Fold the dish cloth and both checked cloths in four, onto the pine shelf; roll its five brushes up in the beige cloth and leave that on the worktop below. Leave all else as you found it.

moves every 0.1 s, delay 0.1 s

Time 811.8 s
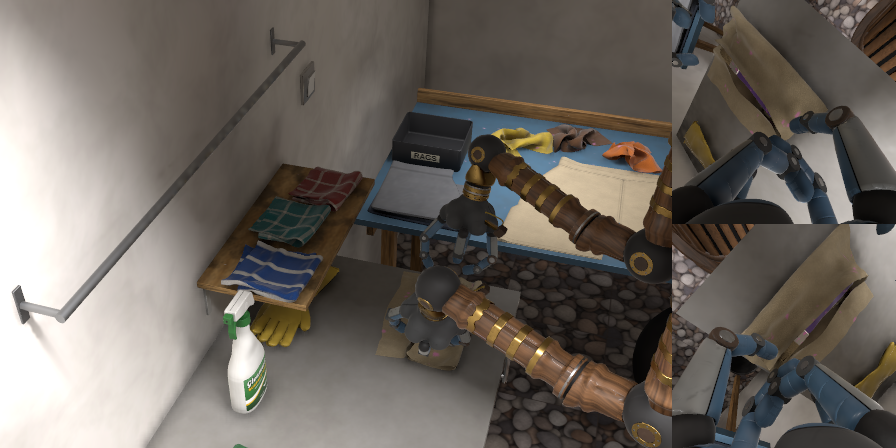C536 R566807624479595475406488532065t500475666i474500609m500560679r516500640e652753566 L547807569504587548594513468065t500524672i473500610m500440679r515500640e625754468

R502500498500500501500 L503499500500500501500
R502500496500500503500 L505500503501500502500t500499499
R502500494500500504500 L507500505501500503500t500498498
R503500494501499504500 L508500505501500504500
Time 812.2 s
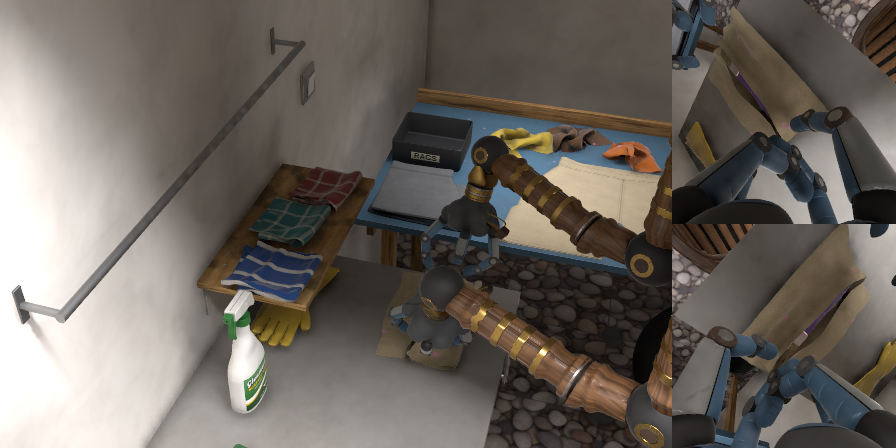C536 R567807623477594475406486532065t500475666i474500609m500560679r516500640e652753563 L548807569503587549594515468066t500526673i473500610m500440679r515500640e626754468

R503501493501499505500 L509500506501500505500
R503502493501500506500 L509501507502500506500t500501501
R503503492501500506500 L509503507502500506500t500502502
R503503492501499507500 L509503507502500506500t500502502
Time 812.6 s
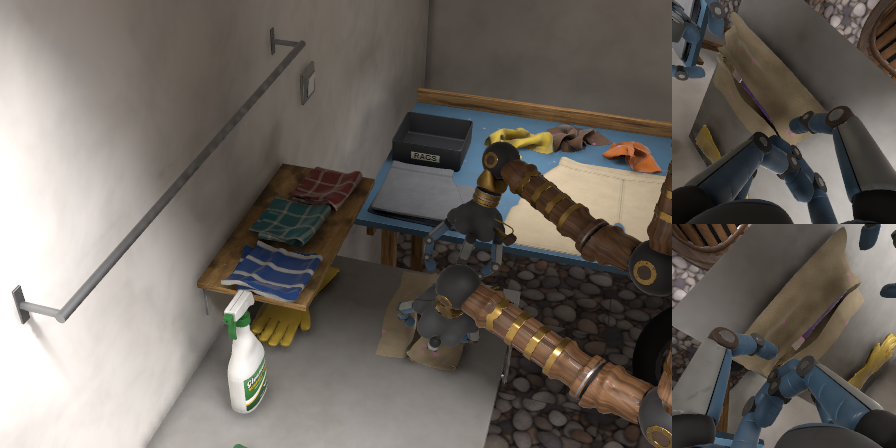C536 R567808620469592475408477531065t500475666i474500609m500560679r516500640e651751555 L552808573496586550592523468064t500524672i473500610m500440679r515500640e630754467

R503504492500499507500 L509504508502500507500
R502505493500500507500 L509504508502500507500t500499498
R501506493501500507500 L508505507502500507500t500498498
R501506493501499507500 L506506507502500507500
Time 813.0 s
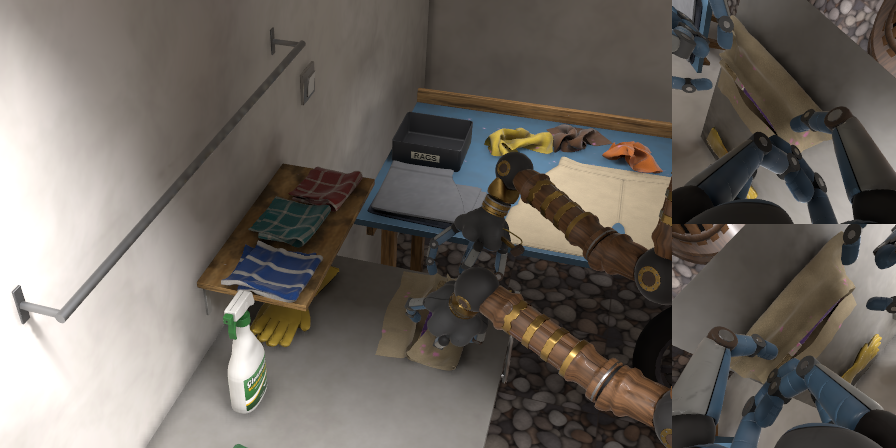C536 R568810617459588476411467531065t500475666i474500609m500560679r516500640e651749546 L555810576488584553589533469065t500525672i473500610m500440679r515500640e636754465

R501507494501499506500 L505506507502499506500
R500508494501500504500e497496489 L505507507501499504500t500501501
R499509494501500502500 L504509506501500502500
R499510495500500501500 L502511505t500502502
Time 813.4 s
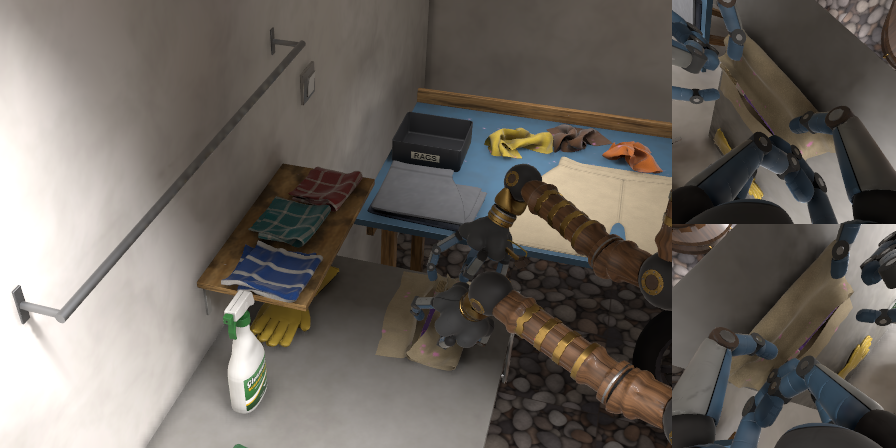C536 R567813615453585476413460529065t500475666i474500609m500560679r516500640e650747540 L557813580482582554587539470064t500524672i473500610m500440679r515500640e639754463

R499510496 L502512503
R500509497 L501511503500500501500t500499499
R501507498 L501507502t500499498
Rt500496503 L501503500
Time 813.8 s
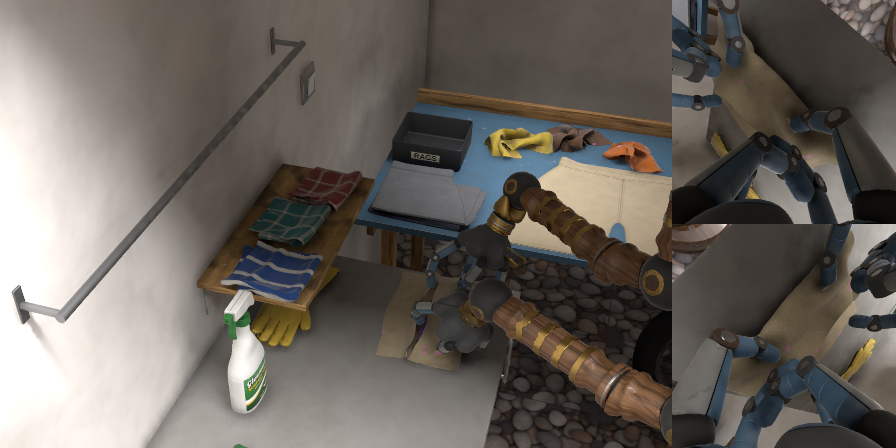C536 R567817613453585476413460529060t500480662i474500609m500560679r516500640e650746540 L557818582481582555586541470065t500525673i473500610m500440679r515500640e638754464

Lt500500498
Lt500499499
R500503499 Lt500501501
Lt500502503
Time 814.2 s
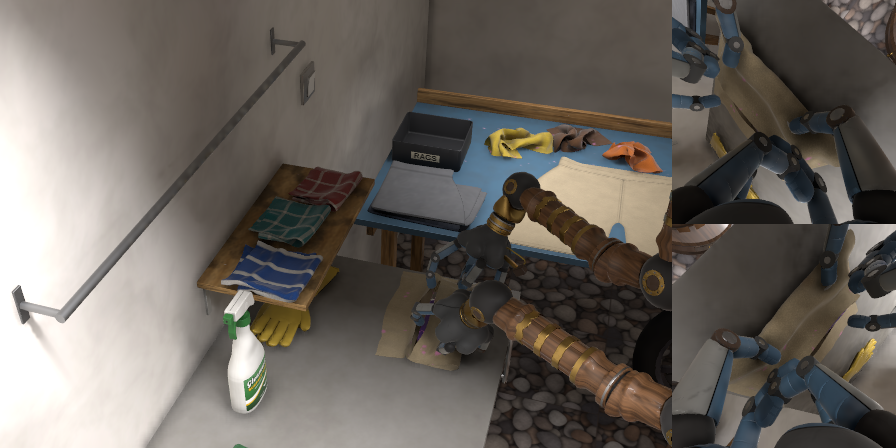C536 R567817613453585476413460529059t500481661i474500609m500560679r516500640e650747540 L557819582481581555586541470064t500524670i473500610m500440679r515500640e638754464

L501499501
Lt500499499
L500500501
hold
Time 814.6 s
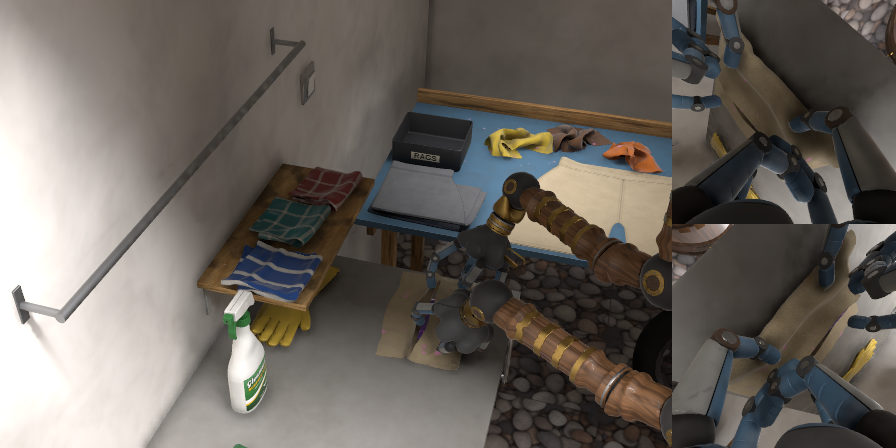C536 R567818613453585476413460529059t500481661i474500609m500560679r516500640e650747540 L557819582481581555586541470065t500525672i473500610m500440679r515500640e638754464

hold
Lt500500501
Lt500501502
Lt500502503
hold
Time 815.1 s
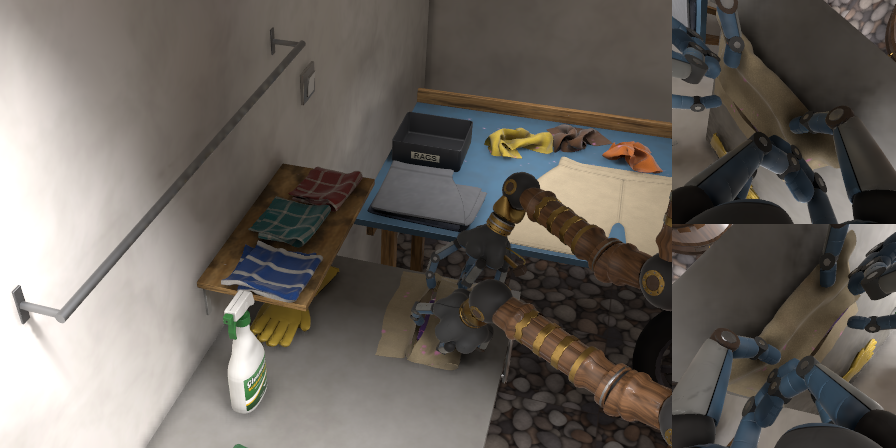C536 R567818613453585476413460529060t500480661i474500609m500560679r516500640e650747540 L557819582481581555586541470065t500524672i473500610m500440679r515500640e637754464

Lt500499499
R499503499 Lt500498497
R497502500 L499500501t500499498
R496501501 L497501502
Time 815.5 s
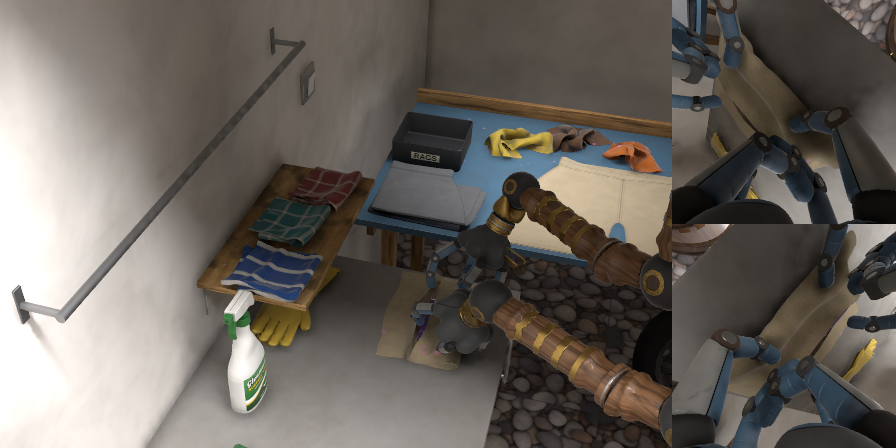C536 R567817613453585476413460529060t500480662i474500609m500560679r516500640e650747540 L557819582481581555586541470065t500524672i473500610m500440679r515500640e637754464

R495501502 L495501502t500501501
R494501502 L495501502t500501502
R493501502 L494501502
R493500502 L494501502t500501501
